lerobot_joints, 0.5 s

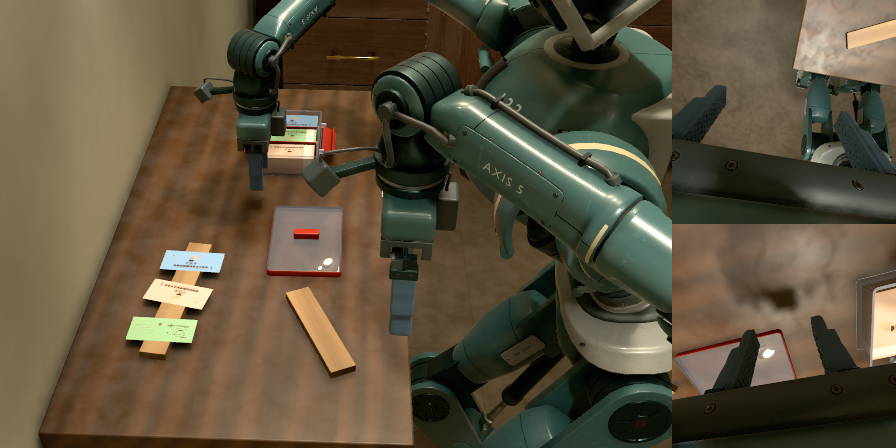R joints 108 35 -116 99 -78 74 57, 470 -161 69, 0 -1 -100, 3 -100 1, 54. L joints 29 116 6 129 132 -102 38, 239 341 283, 0 0 -100, 0 -100 0, 110. Torso joints 330. Base. Camera 256 1009 849, 6 -80 -60, -100 -9 1
{"right_j1.pos": 108.2, "right_j2.pos": 35.3, "right_j3.pos": -115.9, "right_j4.pos": 99.0, "right_j5.pos": -77.5, "right_j6.pos": 73.8, "right_j7.pos": 56.5, "right_grip.pos": 49, "left_j1.pos": 29.3, "left_j2.pos": 115.9, "left_j3.pos": 6.2, "left_j4.pos": 128.6, "left_j5.pos": 131.9, "left_j6.pos": -102.0, "left_j7.pos": 37.8, "left_grip.pos": 100, "t1.pos": 330.4, "forward.pos": 0.0, "left.pos": 0.0, "turn_left.pos": 0.0}

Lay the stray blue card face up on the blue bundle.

{"right_j1.pos": 102.5, "right_j2.pos": 14.3, "right_j3.pos": -111.1, "right_j4.pos": 80.8, "right_j5.pos": -74.3, "right_j6.pos": 74.8, "right_j7.pos": 61.3, "right_grip.pos": 49, "left_j1.pos": 29.3, "left_j2.pos": 115.9, "left_j3.pos": 6.2, "left_j4.pos": 128.6, "left_j5.pos": 131.9, "left_j6.pos": -102.0, "left_j7.pos": 37.8, "left_grip.pos": 100, "t1.pos": 330.6, "forward.pos": -0.1, "left.pos": -0.1, "turn_left.pos": 0.0}
